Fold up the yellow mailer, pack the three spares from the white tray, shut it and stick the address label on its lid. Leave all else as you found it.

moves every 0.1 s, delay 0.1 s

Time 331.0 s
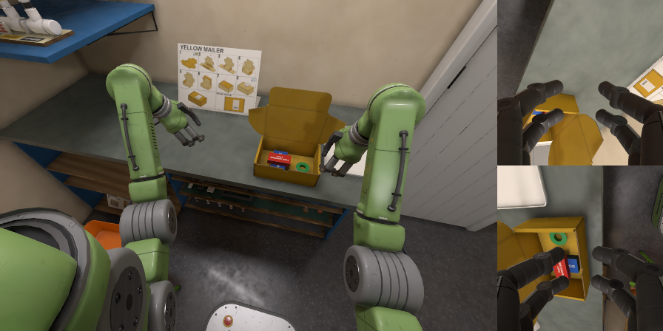C550 R565614355487595529471525408026t518478645i518520644m482519644r482480644e562599274 L461611384532588536473472592038t518527646i518473646m482473646r482527647e450604301 E514550

R534483541498498502500m500508502 L539487534498514504500
R532483541499498502500 L539487531499513504500
R527483540501498502500 L540488527499513504500
R521484540502497502500 L540489522499512503500
R515486541502497502500 L541490519499512503500
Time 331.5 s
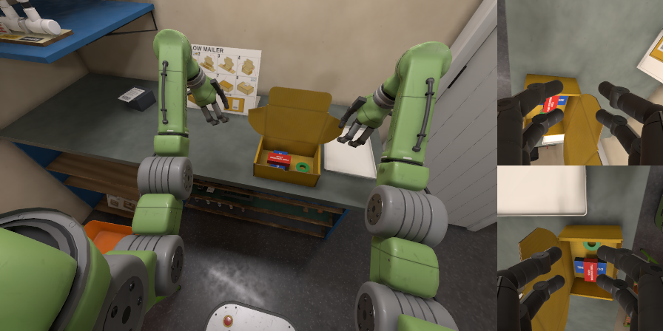C550 R580606377481595525475520405038t518473647i518527646m482527646r482473646e572582295 L482606399533591523499476597038t518527646i518473646m482473646r482527647e459588319 E514550

R510491540502498503500 L541491517499511503500
R507495536502498502500e508464523 L539493516499510503500e513488513
R503498521 L536496517499509503500
R500498506 L530499517499508503500
R499500499 L518499510
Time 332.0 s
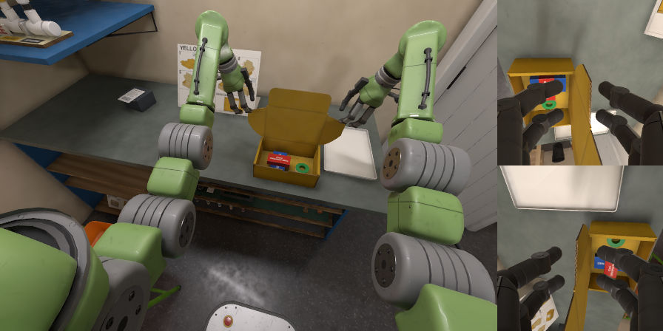C550 R583605391477594525477520405038t518473647i518527646m482527646r482473646e576570305 L501604409531594513519481596038t518527646i518473646m482473646r482527647e470576330 E514550

L506499502
hold
hold
hold
hold
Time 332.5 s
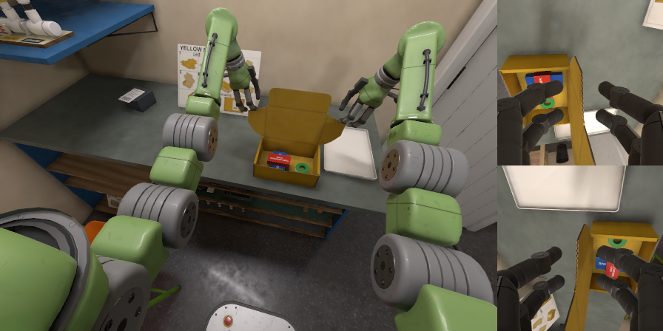C550 R583604392478594526477521405038t518473647i518527646m482527646r482473646e576570305 L503604410531594514519480596038t518527646i518473646m482473646r482527647e471575331 E514550

R499499498 L499500498
R498499498 L498500498500501500500
hold
hold
hold
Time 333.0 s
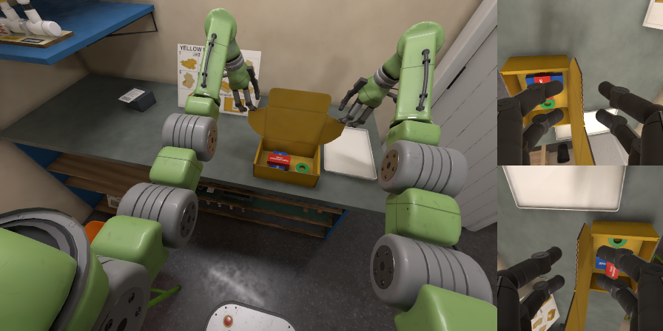C550 R583604392478594526477521405038t518473647i518527646m482527646r482473646e576570305 L503605410532594513520480596038t518527646i518473646m482473646r482527647e471575331 E514550

hold
R498507500t500506500i500495500m500495500r500505500 L503507498t500495500i500505500m500505500r500494500
R495515503t500512500i500489500m500489500r500511500 L505515499t500489500i500511500m500511500r500488500
R495517504t500513500i500488500m500488500r500512500 L505517500t500489500i500512500m500512500r500488500
R496514503t500508500i500489500m500489500r500512500 L504514500t500489500i500511500m500512500r500489500
R496511501t500506500i500495500m500495500r500505500 L503511499t500494498i500509497m500509497r500490497
